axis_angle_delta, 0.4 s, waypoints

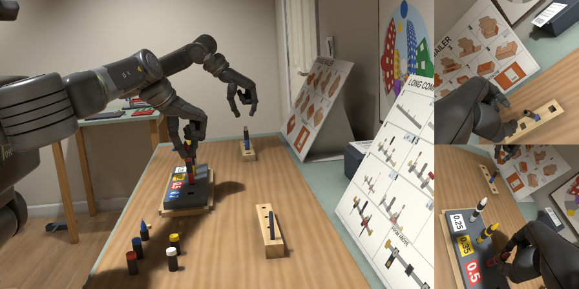R 494 -27 121, 0 0 -100, 78 62 -1, 2, tips 14 33 124, 17 58 125, 6 44 66, -10 40 59, -22 41 53. L 644 294 141, 0 0 -100, -100 0 0, 13, tips 15 -27 124, 15 -67 125, 7 -43 74, -10 -40 66, -21 -39 59. Base. Camera 581 -996 371, -2 97 -24, 100 0 -10

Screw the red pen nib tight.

right position: 0.0 0.1 0.0; rotation: -0.01 -0.01 -1.00 51.1; gripper: 0.0; thumb: 0.3 1.2 -0.3; index: 0.1 -1.1 -0.4; middle: 0.0 0.1 -0.4; ring: -0.1 0.2 -0.2; little: 0.0 0.1 -0.2
left position: 0.0 0.1 0.0; gripper: 1.3; thumb: 0.0 0.0 0.0; index: 0.0 0.1 0.0; middle: 0.0 0.0 0.0; ring: 0.0 0.0 -0.2; little: 0.0 0.0 0.0
base: 0.0 0.0 0.0
